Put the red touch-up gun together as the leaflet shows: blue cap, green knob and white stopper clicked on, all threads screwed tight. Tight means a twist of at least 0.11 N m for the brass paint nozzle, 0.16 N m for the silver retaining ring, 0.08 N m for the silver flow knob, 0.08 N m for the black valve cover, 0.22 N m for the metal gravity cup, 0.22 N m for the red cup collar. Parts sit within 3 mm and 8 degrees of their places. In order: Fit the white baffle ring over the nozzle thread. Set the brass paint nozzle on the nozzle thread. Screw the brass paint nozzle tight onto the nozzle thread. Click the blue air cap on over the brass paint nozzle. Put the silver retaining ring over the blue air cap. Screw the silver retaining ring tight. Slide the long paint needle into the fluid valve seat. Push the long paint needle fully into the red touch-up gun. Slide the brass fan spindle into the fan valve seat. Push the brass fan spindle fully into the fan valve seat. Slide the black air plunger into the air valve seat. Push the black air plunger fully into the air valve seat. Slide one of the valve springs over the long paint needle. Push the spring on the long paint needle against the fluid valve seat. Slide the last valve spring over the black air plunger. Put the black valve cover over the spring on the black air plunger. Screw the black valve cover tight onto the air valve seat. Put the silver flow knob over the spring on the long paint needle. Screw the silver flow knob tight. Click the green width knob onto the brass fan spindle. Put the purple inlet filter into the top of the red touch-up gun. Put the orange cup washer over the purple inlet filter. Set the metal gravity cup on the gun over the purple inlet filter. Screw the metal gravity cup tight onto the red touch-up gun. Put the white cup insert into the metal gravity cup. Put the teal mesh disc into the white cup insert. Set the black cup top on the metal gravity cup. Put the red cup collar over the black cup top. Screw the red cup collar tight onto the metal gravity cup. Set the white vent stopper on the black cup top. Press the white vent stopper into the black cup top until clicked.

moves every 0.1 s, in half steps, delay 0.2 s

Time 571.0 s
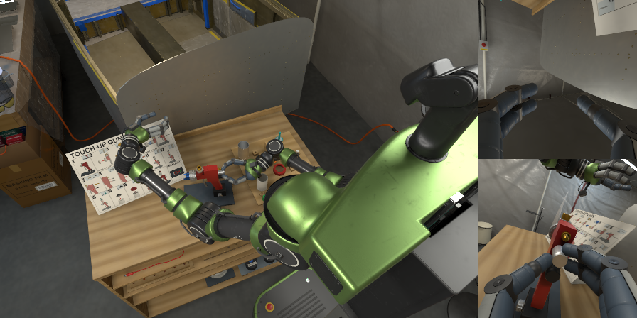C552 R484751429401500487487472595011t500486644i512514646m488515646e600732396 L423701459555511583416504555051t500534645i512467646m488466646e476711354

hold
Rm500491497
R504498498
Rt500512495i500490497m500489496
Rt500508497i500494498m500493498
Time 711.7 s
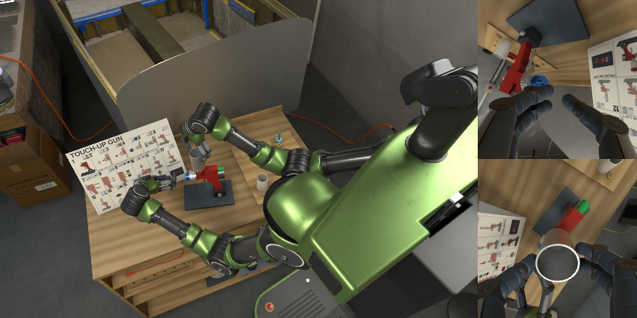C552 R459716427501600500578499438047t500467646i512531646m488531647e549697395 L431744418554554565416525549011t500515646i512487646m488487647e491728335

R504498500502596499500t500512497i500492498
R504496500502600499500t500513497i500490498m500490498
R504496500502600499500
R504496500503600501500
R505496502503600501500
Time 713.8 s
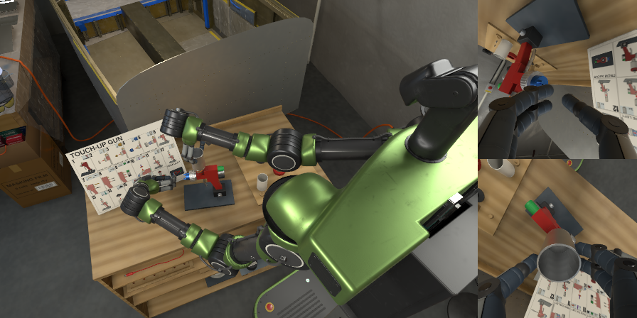C552 R460716427501600500452500412044t500470645i512531646m488531646e535671393 L431744418554554565416525549011t500515646i512487646m488487647e492728335

R505496502500498500500t500501500i500499500m500499500
R505496502501482502500t500499500i500501500m500501500
R503496503499446503500t500498500i500502500m500502500
R504498500498410501500t500496500i500503500m500503500
R504498498500384500500t500495500i500503500m500504500
R505498498500376500500i500503500
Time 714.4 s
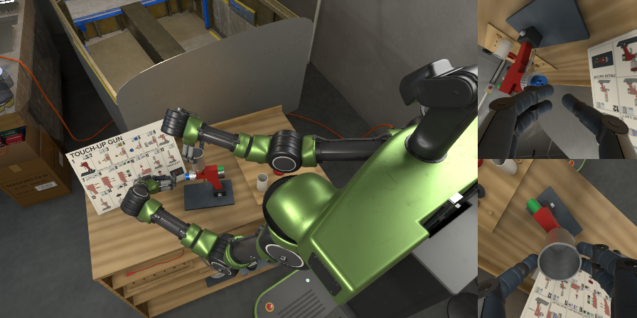C552 R460716427500600500466500406049t500468645i512534647m488534647e538678393 L431744418554554565416525549011t500515646i512487646m488487647e492728335

R503498497501374502500i500502500m500501500
R504498498501374502500t500498500
R504500498501374502500
R504498498501390502500
R504498498501428502500
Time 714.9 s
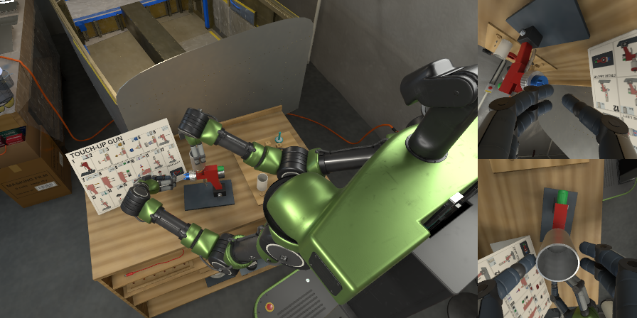C552 R460716427501600499552499414056t500463645i512536646m488537647e547695393 L431744418554554565416525549011t500515646i512487646m488487647e491728335

hold
hold
R504498498500498500500
hold
hold
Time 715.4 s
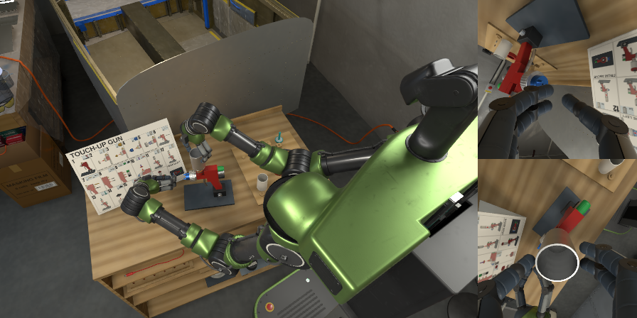C552 R459716427500600500582500442057t500463645i512536646m488536647e549698395 L431744418554554565416525549011t500515646i512487646m488487647e491728335

Rt500502500i500498500m500497500
R504498500500502500500t500505500i500495500m500495500
R504498500500504500500m500495500
R504498498500510500500t500505500i500495500m500495500
R504498498500532500500t500501500i500499500m500499500
R504498498500560500500t500505499i500497499m500497499
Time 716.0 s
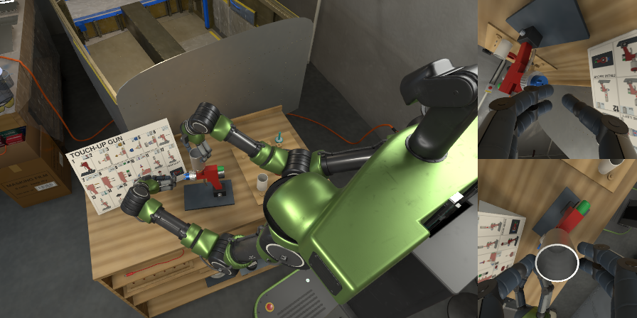C552 R460716427501600500581500441049t500466645i512532647m488532647e549697395 L431744418554554565416525549011t500515646i512487646m488487647e491728335

R504498500500584500500t500510498i500494499m500494499
R504498500500596500500t500512497i500492498m500491498
R505498502502600499500
R505498502502600499500t500513497i500491498m500490498
R505496502503600501500t500512498
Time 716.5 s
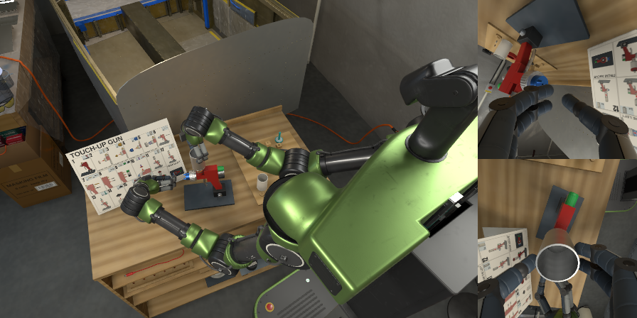C552 R459716427501600499544499410045t500468645i512530646m488530646e545692393 L431744418554554565416525549011t500515646i512487646m488487647e491728335

R505496502503600501500
R507496501503600501500m500489498
R507496501502594499500
R507496501502568499500
hold
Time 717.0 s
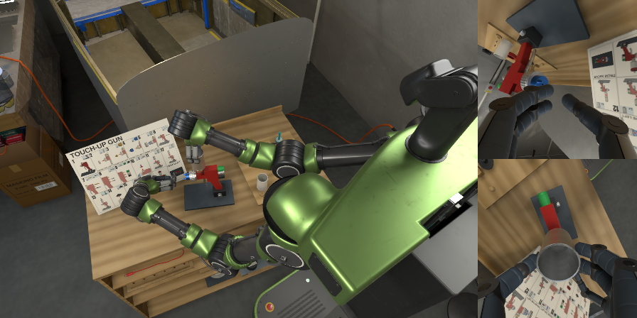C552 R460716427500600500474500403044t500469645i512530646m488531646e537677393 L431744418554554565416525549011t500515646i512487646m488487647e492728335

hold
hold
hold
R506498499500500500500
hold
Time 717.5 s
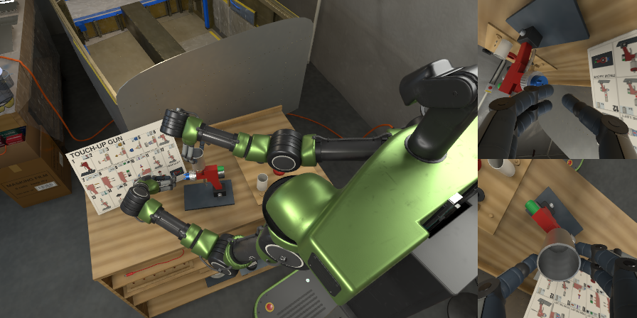C552 R460716427501600500453501412044t500470645i512531646m488531647e536672393 L431744418554554565416525549011t500515646i512487646m488487647e492728335

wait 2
Rt500509498i500491499m500490498
R505498502500490500500t500504499i500496499m500496499
R505498502498458501500t500499500i500501500m500501500
R504498500498420501500t500498500i500502500m500502500
R504498500498390501500t500497500i500502500m500503500
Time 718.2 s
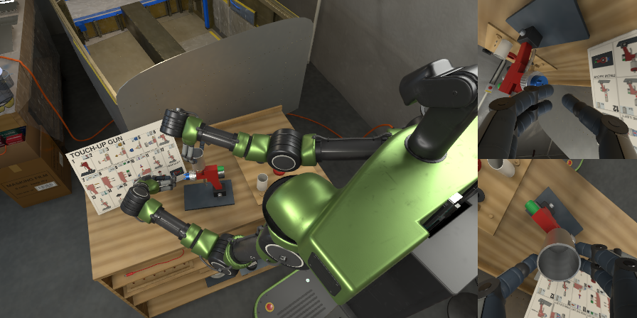C552 R460716427501600500454501411045t500469645i512531646m488532647e536673393 L431744418554554565416525549011t500515646i512487646m488487647e492728335

R504498498501378502500t500496500i500503500m500503500
R504498498501374502500t500496500i500503500m500503500
R502498499501374502500t500496500
R502498499501374502500
R502498499501382502500
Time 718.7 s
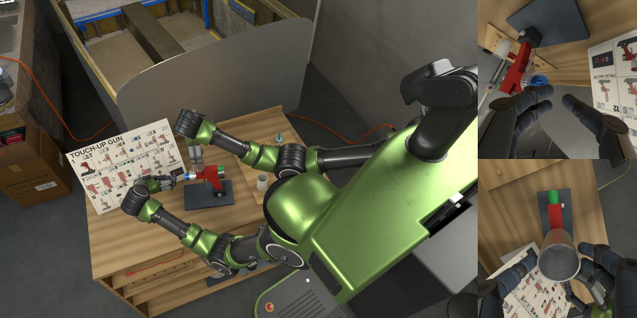C552 R460716427501600499530499405054t500464645i512535646m488536647e545692393 L431744418554554565416525549011t500515646i512487646m488487647e491728335

R504498498501414502500
hold
hold
hold
hold
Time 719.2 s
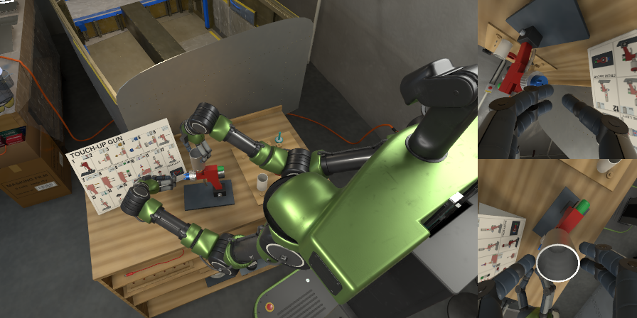C552 R459716427501600500581500442056t500463645i512536646m488537647e549697395 L431744418554554565416525549011t500515646i512487646m488487647e491728335

Rt500504500i500496500m500496500
R504498500500502500500t500505500i500495500m500495500
R504498500500504500500m500495500
R504498500500508500500t500505500i500496500m500495500
R504498498500532500500t500502500i500499500m500498500
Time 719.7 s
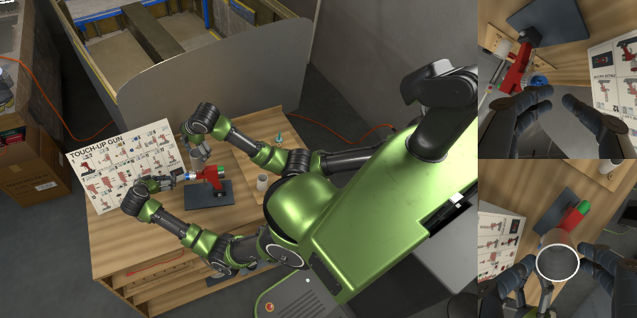C552 R459716427501600500581500442049t500466645i512532646m488533647e549697395 L431744418554554565416525549011t500515646i512487646m488487647e491728335

R504498498500560500500t500507499i500496499m500495499
R504498498500584500500t500511498i500493499m500492498
R504498500500596500500t500512497i500492498m500491498
R504498500502600499500t500513497i500491498m500490498
R504498500502600499500
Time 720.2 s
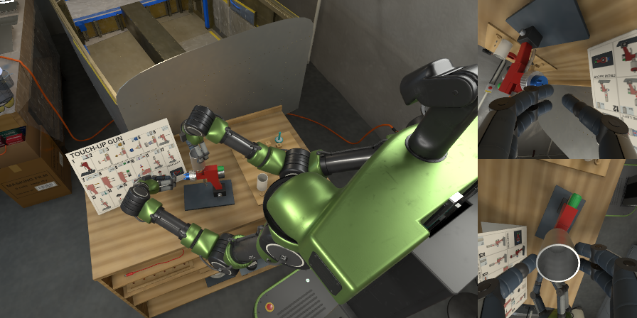C552 R459716427501600499551499414045t500469645i512530646m488531646e546694393 L431744418554554565416525549011t500515646i512487646m488487647e491728335

R504496500503600501500
R505496502503600501500
R505496502503600501500
R505496502502596499500
R505496502502568499500
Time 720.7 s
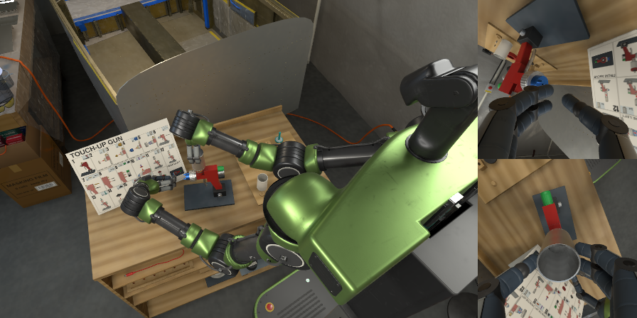C552 R460716427500600500481500402044t500469645i512530646m488531646e539681392 L431744418554554565416525549011t500515646i512487646m488487647e491728335

R505496502502538499500
hold
hold
hold
R505496502
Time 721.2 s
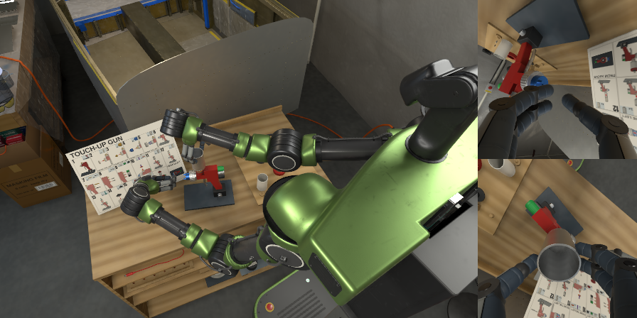C552 R460716427501600500452501412044t500470645i512531646m488532646e535671393 L431744418554554565416525549011t500515646i512487646m488487647e491728335

R506498499
hold
hold
hold
Rt500510498m500489498
R505498502t500505499i500495499m500495499
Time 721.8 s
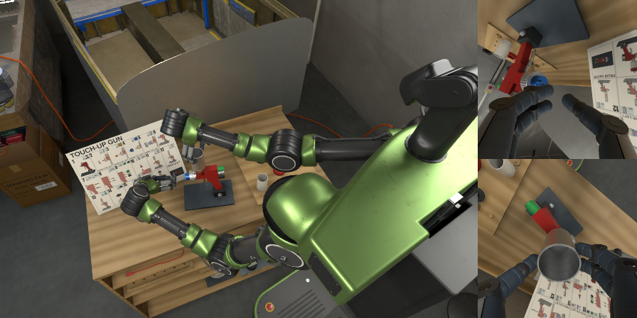C552 R460716427501600500452501412044t500470645i512531646m488532646e536672393 L431744418554554565416525549011t500515646i512487646m488487647e492728335

R505496502498490501500t500499500i500501500m500501500
R503496503498458501500t500498500i500502500m500502500
R503498501498420501500t500497500i500503500m500503500
R503500501500392500500t500496500i500503500m500503500
R504498498501378502500m500503500
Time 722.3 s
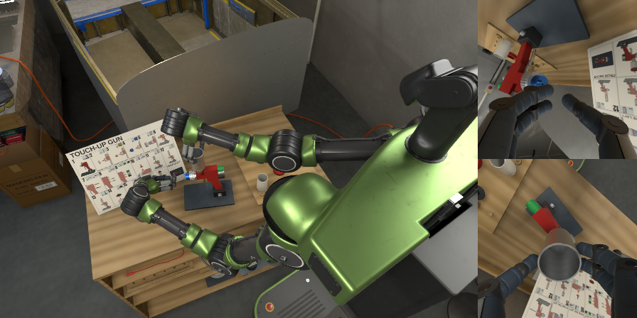C552 R460716427501600499463500407048t500468645i512533646m488534646e537677393 L431744418554554565416525549011t500515646i512487646m488487647e492728335

R504498498501376502500t500497500m500501500
R504498498501374502500t500497500m500501500
R504498498500374500500
R504498498500380500500i500501500
R502498499501414502500
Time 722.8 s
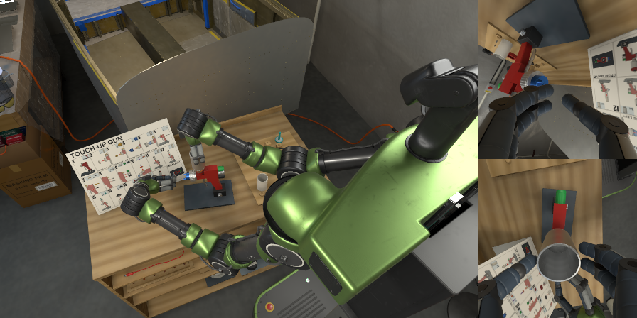C552 R460716427501600500547499412055t500464645i512535646m488536646e546694393 L431744418554554565416525549011t500515646i512487646m488487647e491728335

hold
R504498498
hold
Ri500501501
hold
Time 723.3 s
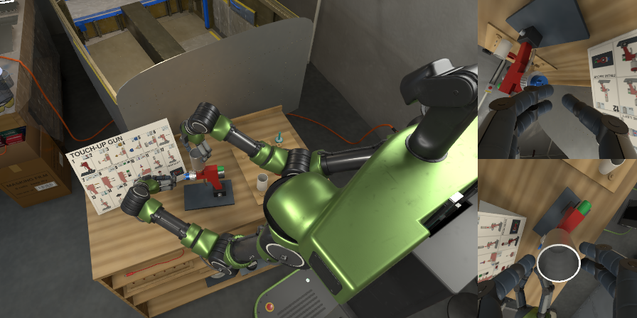C552 R459716427500600500582500442056t500463645i512536646m488536646e549697395 L431744418554554565416525549011t500515646i512487646m488487647e491728335

Rt500505500i500495500m500495500
R504498500500502500500t500505501i500495500
Ri500495500m500495500
R504498498500504500500t500501500i500499500m500499500
R504498498500520500500t500503500i500498500m500498500
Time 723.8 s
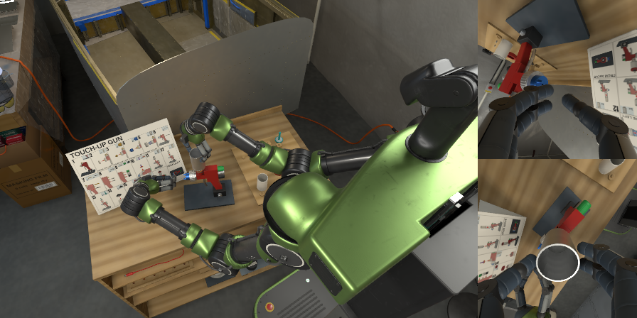C552 R459716427500600500581500442049t500466646i512533647m488532646e549697395 L431744418554554565416525549011t500515646i512487646m488487647e491728335

R504498500500546500500t500508498i500495499m500494499
R504498500500574500500t500513497i500491498m500491498
R504498500500590500500
R504498500500598500500t500512497i500491498m500489498
R504498500502600499500m500489498
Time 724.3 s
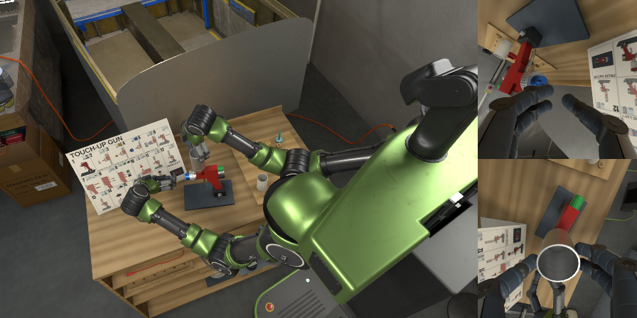C552 R460716427501600499557499418045t500469645i512530646m488531646e547694393 L431744418554554565416525549011t500515646i512487646m488487647e491728335

R504498500503602501500
R504498500503602501500
R505496502503602501500
R505496502502602499500
R503496503502584499500
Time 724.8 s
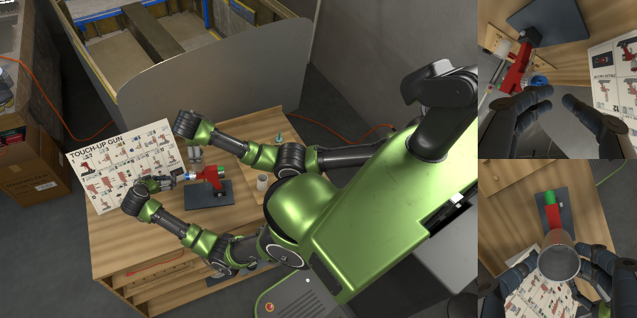C552 R460716427501600499489500401044t500469645i512530646m488532646e540683392 L431744418554554565416525549011t500515646i512487646m488487647e491728335

R503496503502554499500m500486498
hold
hold
R503498503
hold
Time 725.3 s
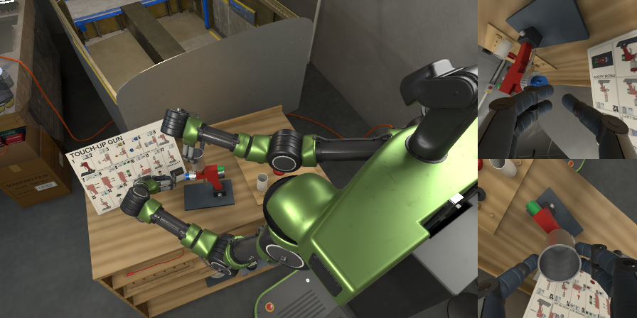C552 R460716427501600500453501412044t500470644i512530646m488533647e536672393 L431744418554554565416525549011t500515646i512487646m488487647e491728335

hold
R504498500500500500500
hold
hold
hold
R503498503t500509499i500492499m500488498
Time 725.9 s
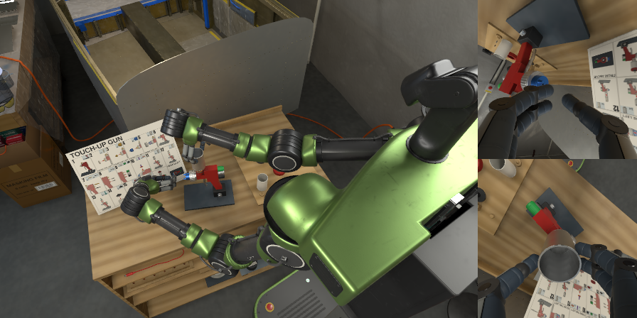C552 R460716427502600500453501412044t500470644i512530646m488533647e536672393 L431744418554554565416525549011t500515646i512487646m488487647e491728335

R502498504499492503500t500504499i500497499m500495499
R502498504499460503500t500499500i500501500m500501500
R500500504499422503500t500498500i500502500m500502500
R501500502498392501500t500497500i500503500m500503500
R502498499500378500500t500496500i500503500m500504500
